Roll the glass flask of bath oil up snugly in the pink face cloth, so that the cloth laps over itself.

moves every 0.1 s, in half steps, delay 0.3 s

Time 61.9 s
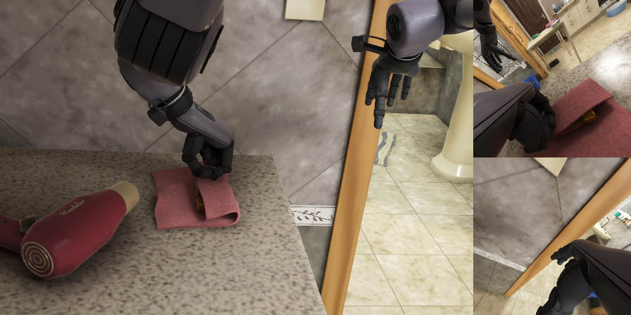C527 R574602512500600500513500599096t515488623i526605624m505606625r484606622l460602603e603520418 L496623469500600500402500480000t512449602i520461602m505456565r488458558l472461553e486541396

L468476491t503508506i501489507m500501503r500501503l500501502
L489490497i501489506m500501507r500502506l501502505
Lm500501508r500502507l501502506
Lt503507503m500500506r500501505l500501505
Li500494503m500500504r500500504
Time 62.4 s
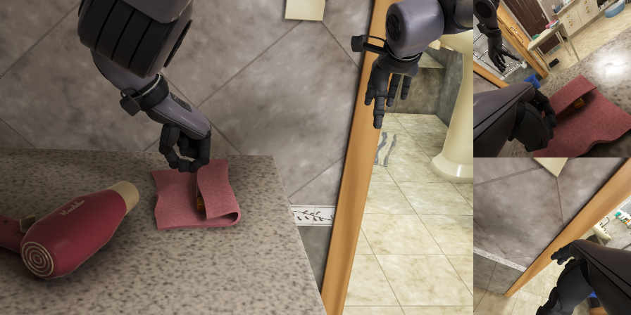C527 R574602512500600500513500599096t515488623i526605624m505606625r484606622l460602603e602520418 L487619467500600500402500480000t512451605i521456607m505456567r488459559l473461554e478538393

Lt502508503r500500502l500500502
L496502498t501508503i501493503
L478504493t500513503i501487504r500500501
L460508485t500521504i502479504
L453510481t498525503i502475503m500500501
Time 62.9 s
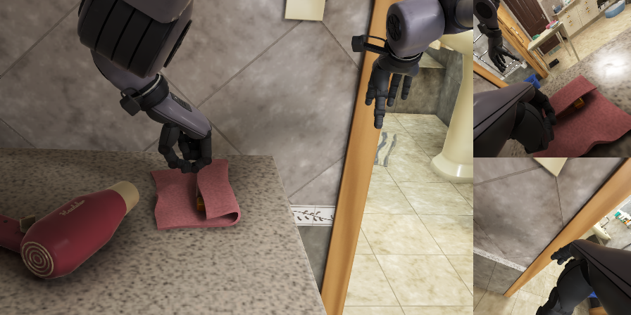C527 R574602512500600500513500599096t515488623i526605624m505606625r484606622l460602603e602520418 L487619467500600500402500480000t512452605i521455607m505457574r489460565l473462559e478538393

L460510483t502516501
L476504492i501494500
Lt503502500
Lt502500500i500501500
hold
